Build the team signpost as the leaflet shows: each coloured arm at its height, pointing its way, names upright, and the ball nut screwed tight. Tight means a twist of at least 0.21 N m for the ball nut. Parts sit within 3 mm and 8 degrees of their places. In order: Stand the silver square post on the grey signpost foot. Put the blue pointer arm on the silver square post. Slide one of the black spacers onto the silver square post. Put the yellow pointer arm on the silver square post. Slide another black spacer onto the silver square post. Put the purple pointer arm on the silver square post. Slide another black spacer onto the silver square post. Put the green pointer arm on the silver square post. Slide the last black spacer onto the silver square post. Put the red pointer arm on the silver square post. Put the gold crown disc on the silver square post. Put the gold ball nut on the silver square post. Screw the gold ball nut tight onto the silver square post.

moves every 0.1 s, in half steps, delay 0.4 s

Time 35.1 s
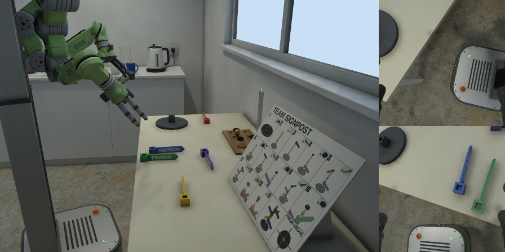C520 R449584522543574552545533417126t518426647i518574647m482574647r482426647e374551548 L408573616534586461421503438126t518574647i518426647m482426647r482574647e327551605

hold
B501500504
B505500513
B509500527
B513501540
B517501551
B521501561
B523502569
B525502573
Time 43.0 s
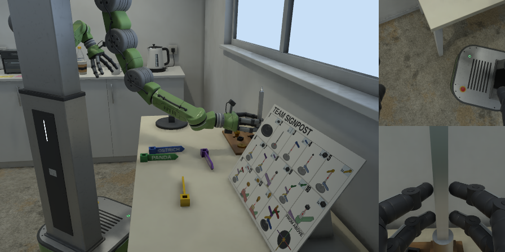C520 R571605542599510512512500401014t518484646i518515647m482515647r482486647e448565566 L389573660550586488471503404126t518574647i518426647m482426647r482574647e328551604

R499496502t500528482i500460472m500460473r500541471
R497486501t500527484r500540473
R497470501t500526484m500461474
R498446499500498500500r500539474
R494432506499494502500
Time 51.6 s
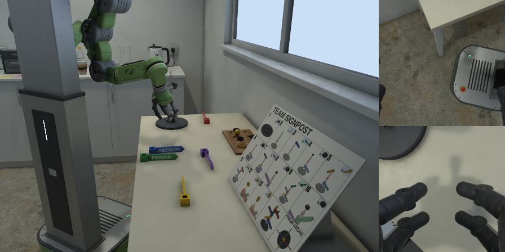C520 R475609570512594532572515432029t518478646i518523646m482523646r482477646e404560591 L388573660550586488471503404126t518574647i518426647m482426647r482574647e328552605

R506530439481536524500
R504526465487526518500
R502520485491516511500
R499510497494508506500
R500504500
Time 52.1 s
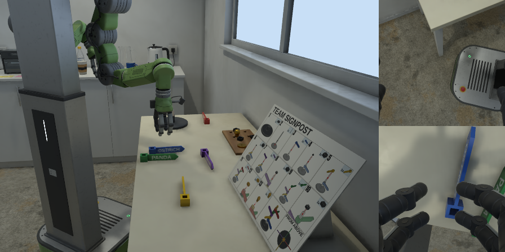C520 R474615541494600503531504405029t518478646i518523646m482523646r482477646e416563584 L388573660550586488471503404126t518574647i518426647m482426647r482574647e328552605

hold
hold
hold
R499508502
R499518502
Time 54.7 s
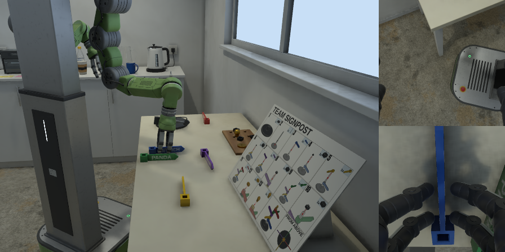C520 R474632536485599497517499401015t518485646i518517646m482516646r482484646e420566581 L388573660550586488471503404126t518574647i518426647m482426647r482574647e328552605

Rt500504500i500496500m500496500r500504500
Rt500500501i500496500m500496500r500504500
Rt500501500i500499500m500499500r500501500
Rt500512494i500484492m500484492r500515492
Rt500523487i500470482m500470481r500530482
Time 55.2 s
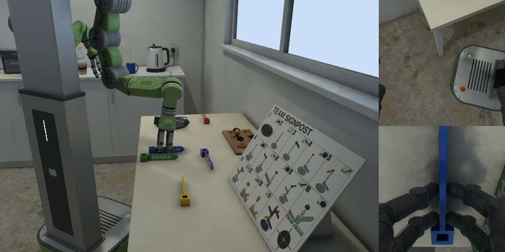C520 R474632536485599497517499401004t518491647i518511646m482510646r482490646e420566581 L388573660550586488471503404126t518574647i518426647m482426647r482574647e328552605

R500496500t500528481i500461472m500461472r500538472
R500482500t500527482i500462473m500463473r500537473
R499466502501496498500r500536475
R501454505503482495500t500526483i500462474
R506448513508466491500m500463474
R520450533508448486500
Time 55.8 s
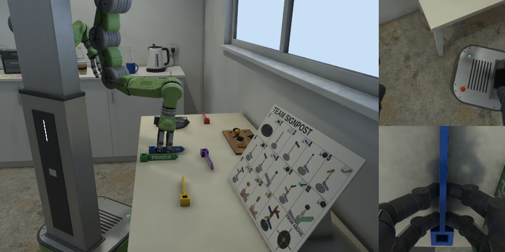C520 R474631536485599497517499401000t519494646i518509645m482508645r482492645e420565581 L388573660550586488471503404126t518574647i518426647m482426647r482574647e328552605

R533460554509436482500
R545466573507432481500
R552470585504432481500
R559472593502430485500
R561474597501428487500
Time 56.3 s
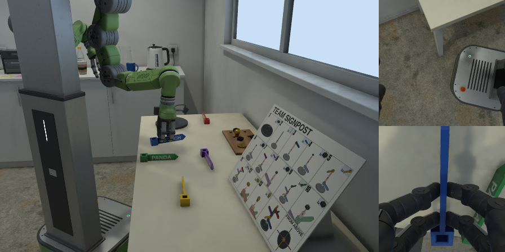C520 R477620540492600498540501408000t519494645i518509645m482508645r482493645e417564582 L388573660550586488471503404126t518574647i518426647m482426647r482574647e328552605

R560474599498428487500
R556474598497428489500
R551474598496428495500e543508486
R547474598494428499500e555506493
R540472596493430503500e563500503
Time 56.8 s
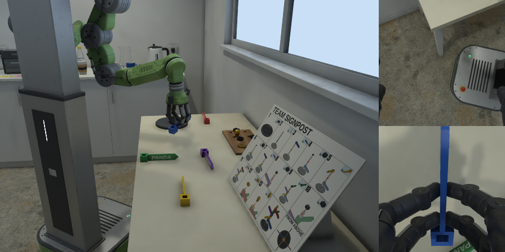C520 R491612563508600500587493451000t519494645i518509645m482508645r482493645e413563581 L388573660550586488471503404126t518574647i518426647m482426647r482574647e328552605

R533470597494430506500e570492511
R529470596494428510500e576488522
R525472592495430513500
R521476578496438514500
R520478561498450515500
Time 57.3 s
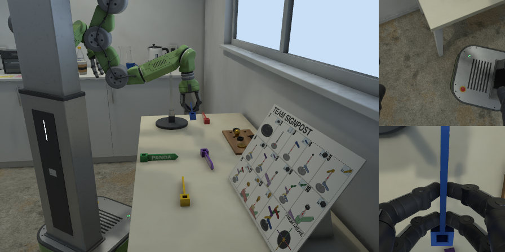C520 R505605588511599501598489515000t519494645i518509645m482508645r482493645e425564578 L388573660550586488471503404126t518574647i518426647m482426647r482574647e328552605

R513484540500464512500e541470522 Le500502500
R507490523500478507500
R501494510501490503500
hold
hold
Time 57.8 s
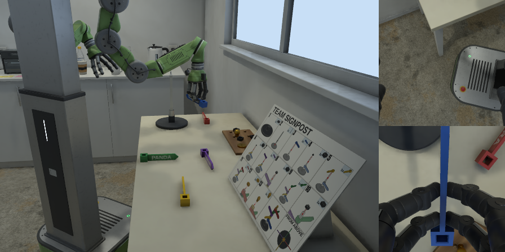C520 R511598611499600499573502568000t519494645i518509645m482508645r482493645e443559585 L389573660550586488471503404126t518574647i518426647m482426647r482574647e328552605

hold
hold
B496496500
B490488500
B483480501
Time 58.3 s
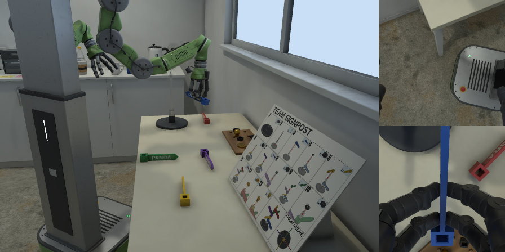C520 R512597614496600499566504575000t519494645i518509645m482508645r482493645e446556587 L389573660550586488471503404126t518574647i518426647m482426647r482574647e328552605

B477472501
B471465501
B466459502
B462454502
B459451502
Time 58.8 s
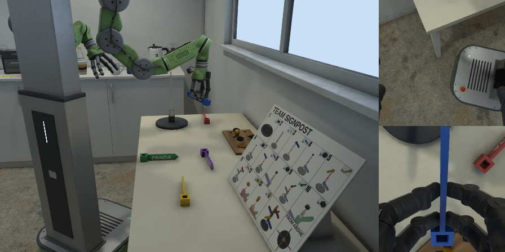C520 R514597608496600498566504575000t519494645i518509645m482508645r482493645e448556581 L390573654550586487472502404126t518574647i518426647m482426647r482574647e330552599

B457449502
B457448502
B457448502
B458449502
B461453502
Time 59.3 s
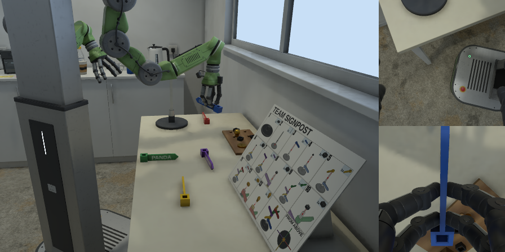C520 R526597579496600499565504576000t519494645i518509645m482508645r482493645e459556555 L402573625550586488472503404126t518574647i518426647m482426647r482574647e341552572

B465458501
B469463501
B474469501
B481477501
B488486501
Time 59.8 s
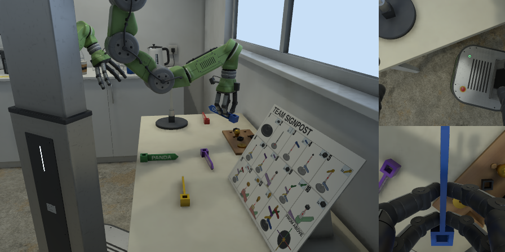C520 R539597547495600499565504576000t519494645i518509645m482508645r482493645e473556523 L415573592550586489473503404126t518574647i518426647m482426647r482574647e354552539

B495494500
hold
hold
hold
hold
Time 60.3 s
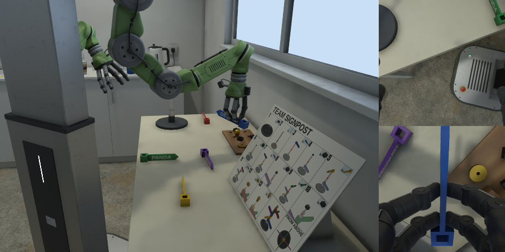C520 R546597532495600499564503576000t519494645i518509645m482508645r482493645e480556505 L421573576550586489473503404126t518574647i518426647m482426647r482574647e362552521

Ri500462473
hold
hold
hold
hold
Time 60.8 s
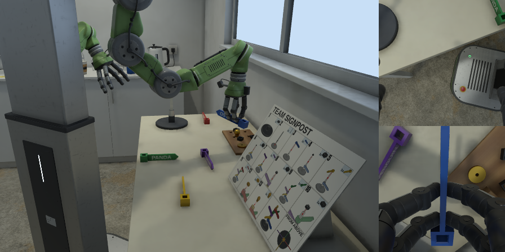C520 R545597533496600499565504576000t519494645i518509645m482508645r482493645e480556505 L421573578550586488473503404126t518574647i518426647m482426647r482574647e362552521

R489492510503492499500
R478486522505480496500e482496499
R459472538510464492500
R442458554513450489500
R433448565514440485500
